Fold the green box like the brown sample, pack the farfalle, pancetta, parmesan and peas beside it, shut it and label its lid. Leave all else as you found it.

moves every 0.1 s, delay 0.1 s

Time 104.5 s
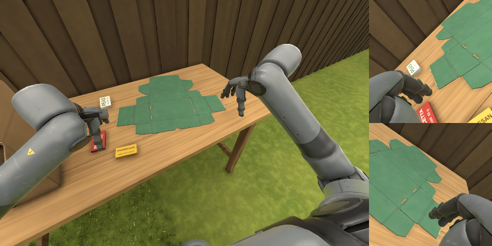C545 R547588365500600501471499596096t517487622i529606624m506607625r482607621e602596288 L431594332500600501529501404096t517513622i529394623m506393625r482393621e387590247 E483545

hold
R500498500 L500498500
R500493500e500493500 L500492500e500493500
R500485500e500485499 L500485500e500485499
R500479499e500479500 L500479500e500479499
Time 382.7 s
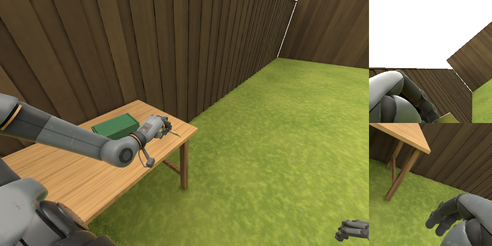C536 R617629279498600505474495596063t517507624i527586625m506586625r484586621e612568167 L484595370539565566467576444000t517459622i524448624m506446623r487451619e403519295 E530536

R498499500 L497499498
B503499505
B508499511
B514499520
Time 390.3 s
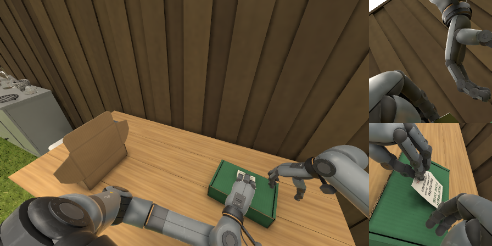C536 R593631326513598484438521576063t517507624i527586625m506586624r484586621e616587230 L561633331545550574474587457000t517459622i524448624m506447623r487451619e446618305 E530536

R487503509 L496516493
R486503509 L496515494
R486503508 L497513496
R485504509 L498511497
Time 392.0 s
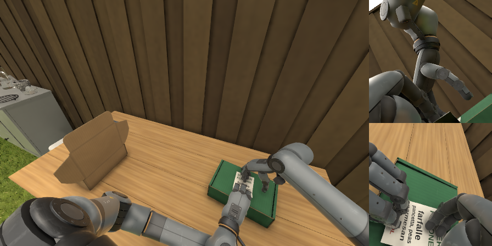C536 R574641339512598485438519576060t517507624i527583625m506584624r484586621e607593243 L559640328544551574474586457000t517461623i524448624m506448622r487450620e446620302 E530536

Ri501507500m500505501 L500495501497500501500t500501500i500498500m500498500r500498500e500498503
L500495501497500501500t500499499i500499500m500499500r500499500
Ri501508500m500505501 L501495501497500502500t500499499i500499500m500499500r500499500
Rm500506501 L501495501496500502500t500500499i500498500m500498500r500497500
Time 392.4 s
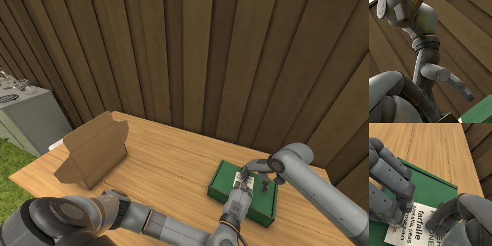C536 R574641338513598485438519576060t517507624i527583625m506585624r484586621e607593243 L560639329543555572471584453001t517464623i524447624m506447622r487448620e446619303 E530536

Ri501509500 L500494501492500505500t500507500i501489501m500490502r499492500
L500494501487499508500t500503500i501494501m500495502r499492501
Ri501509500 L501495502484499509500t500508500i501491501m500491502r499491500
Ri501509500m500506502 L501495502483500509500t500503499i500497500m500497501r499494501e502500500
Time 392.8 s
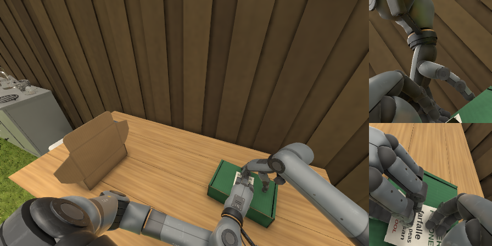C536 R574641339512598485438519576062t517507624i527585625m506586624r484586621e607593243 L560638330535572559463569438019t517473624i525437625m506438624r486439620e445619302 E530536

L500496501483500510500t500509499i501492500m500492501r499491500e504499502
Rm500506501 L500497499484500510500t500503499i500498500m500497501r500496500
Ri501507499 L499497496485500509500t499509499i501494500m500493500r499493500
L497497493486500508500t499506500i500498500m500497500r500497500
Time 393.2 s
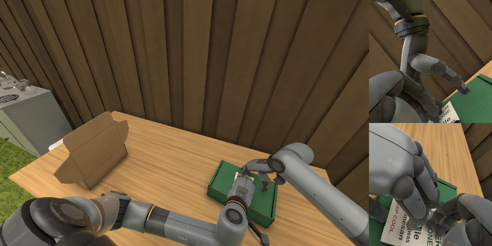C536 R573641338512598485438519576064t517507624i527589625m506586625r484586621e607593243 L559638329524588541455548424029t517477623i525432625m506431624r485431621e447619302 E530536

L494494487491500505500t499512500i501492500m500492500r499493500
R501506499i500503500 L488492484t500504500i500497500m500497500r500497500
R501501499i500501500 L476490495t500504501i501493500m500493500r499493500e478496500
R500495498 L464487508t500499501i500497500m500497500r500497500e464490504
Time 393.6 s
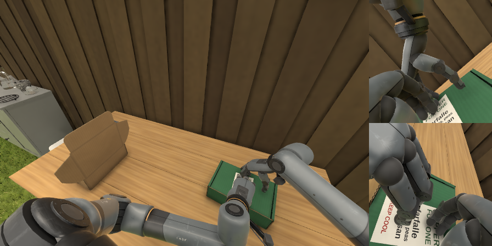C536 R574641338512598485438519576067t517507624i528592625m506588625r484586621e607593243 L553635324521591536454542422042t517484623i526426625m506426624r485426621e444620302 E530536

R497492494i500497500 L458484514t500503501i501493500m500493500r499493500e458486503
R493490488i500495500m500499500 L457483513t501500500i500498500m500498500r500498500e456483501
R491492483m500496499 L458482511500500500500t500505500i501493500m500494500r499493500e456478499
R490494481i500497500m500495499 L461483510e458477498
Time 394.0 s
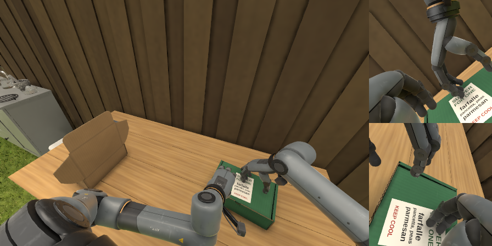C536 R571637333513598484438521576064t517507624i527587625m506589625r484586621e609593240 L533627330522591536453542422052t517487624i527419625m506419625r484419621e425612302 E530536

R489499481 L476490507t500504500m500496500r500496500e474484498
R489505483 L492497503i500499500
R493509488
R497510493
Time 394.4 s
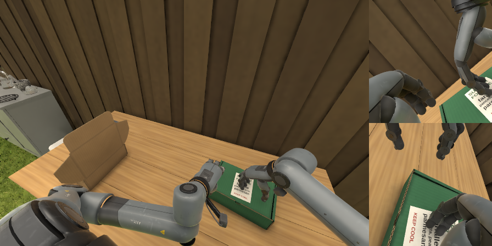C536 R567639326513598484438521576063t517507624i527586625m506587624r484586621e610594235 L529625331522591536453542422057t517490624i527416625m506417625r484416621e418608301 E530536

R499510497
R499510500
R500507500
hold
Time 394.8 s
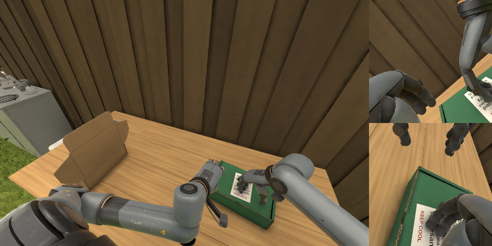C536 R567641326513598485438520576062t517507624i527585624m506585624r484586621e610596234 L529625331522591536453542422057t517490624i527417625m506417625r484416621e418608301 E530536

hold
Rm500502501
hold
Ri500501501
R501501499m500503501 L499499501t500502500i500499500m500498500r500499500
R502484498i500502500 L495497505
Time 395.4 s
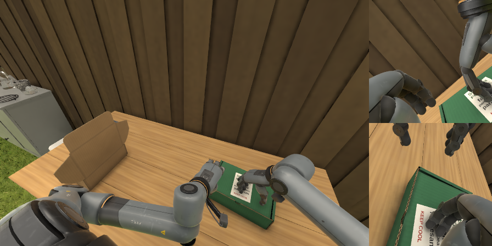C536 R567641326513598485438520576062t517507624i527586625m506586625r484586621e610596234 L529625331522591536454542422058t517490624i527416625m506416625r484416621e418608301 E530536

R505466495t500498500i500503500m500505501r500502500 L490494510t500503500i500498500m500497500r500497500
R513465485m500502500 L486491511i500498500r500498500
R523477473t500496500i500503500m500502500r500504500 L486490511t500502500i500497500m500498500r500497500
R530486465m500501499 L487491511
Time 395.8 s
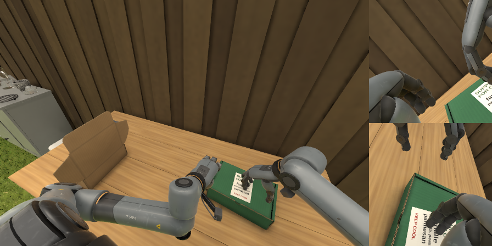C536 R572629319513598484438521576068t517505624i527589625m506590625r484588621e615591228 L524622335522591536453542422063t517493624i527414625m506413625r484414621e413603301 E530536

R534490461t500496500i500503500m500503500r500504500 L487491511t500502500i500497500m500498500r500497500
R534492460m500502500 L487491511t500502500m500498500e487493492
R533492461t500497500i500503500m500503500r500503500e512479454 L488491510t500503500i500498500m500497500r500498500e497522469
R532492463t500497500i500503500m500503500r500503500 L489492509e512550444
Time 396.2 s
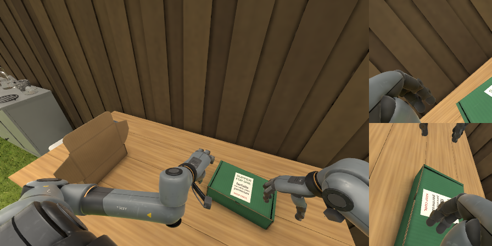C536 R584625305513598484438520576074t517502624i528592625m506592625r483592621e620584208 L519618340522591536453542422067t517495624i527411625m506412625r484411621e408603295 E530536

R531493464r500502500 L489492510t500502500i500498500r500499500e532562428
R528494467t500497500i500503500m500503500r500503500 L490492510501500500500t500502500i500498500m500498500r500498500e550557423
R525494472 L490494509e565546426
R523495475 L491495508e577532432
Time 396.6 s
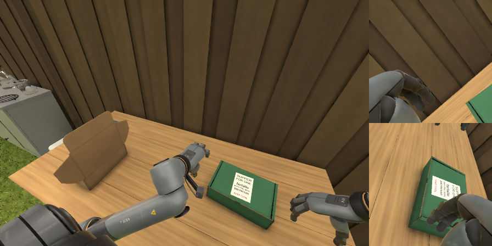C536 R598622289513598485438520576082t516498624i528596625m506596625r483596621e622574192 L514614345522591536453542422072t516497624i528409625m506409625r483409621e427626265 E530536

R516497482 L494497506e561516455
Le528504481
L499500501
hold
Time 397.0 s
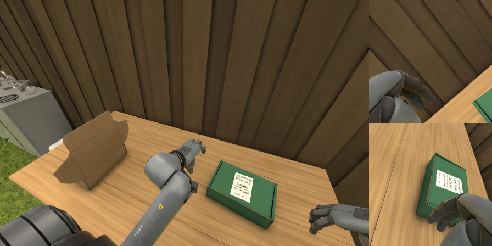C536 R602621284513598484438521576082t516497624i528596625m506596625r483596621e621569187 L512614346522591536453542423072t516497624i528409625m506408625r483409621e442630253 E530536

hold
hold
R501500499
R501500498
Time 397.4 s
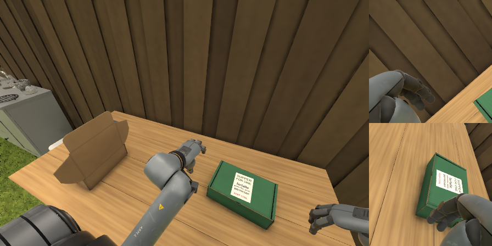C536 R602621284513598484438521576082t516497624i528596625m506596625r483596621e621569187 L512614346522591536453542423072t516497624i528409625m506408625r483409621e442630253 E530536

hold
hold
hold
hold
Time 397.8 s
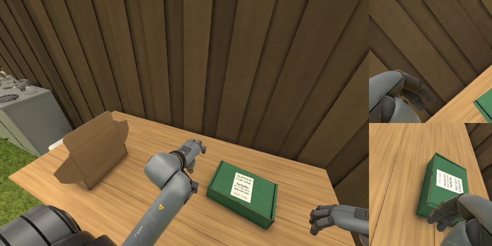C536 R603621284513598484438521576082t516497624i528596625m506596625r483596621e621569186 L512614346522591536453542422072t516497624i528409625m506408625r483409621e443630253 E530536

hold
hold
hold
hold
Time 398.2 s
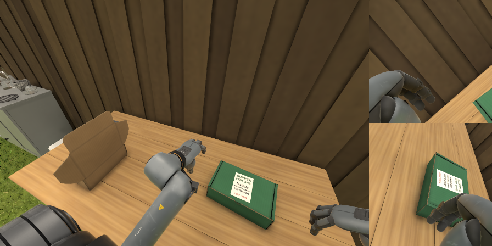C536 R603621284513598484438521576082t516497624i528596625m506596625r483596621e621569186 L512614346522591536453542422072t516497624i528409625m506408625r483409621e443630253 E530536

hold
hold
hold
hold
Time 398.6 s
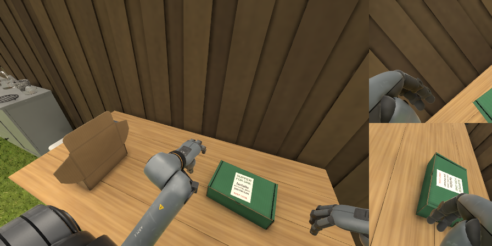C536 R603621284513598484438521576082t516497624i528596625m506596625r483596621e621569186 L512614346522591536453542422072t516497624i528409625m506408625r483409621e443630253 E530536

done
